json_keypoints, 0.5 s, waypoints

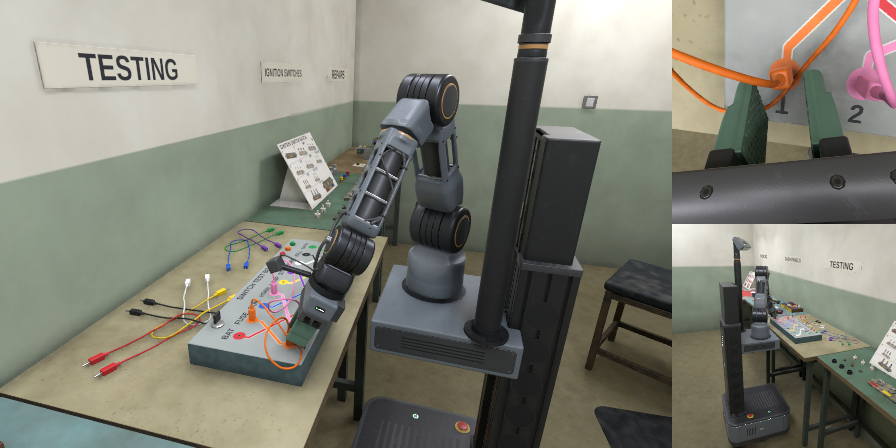R 285 350 82, 45 14 -88, 30 -96 -1, 29. Base. Camera 35 958 532, 27 -90 -34, -96 -29 2
{"arm": {"points": [230.6, 333.2, 187.5, 277.3, 373.9, 81.8, 291.8, 327.0, 81.6]}, "base": [0.0, 0.0, 0.000]}

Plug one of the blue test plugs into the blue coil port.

{"arm": {"points": [218.4, 314.9, 309.2, 262.3, 356.5, 202.7, 275.2, 309.3, 200.9]}}
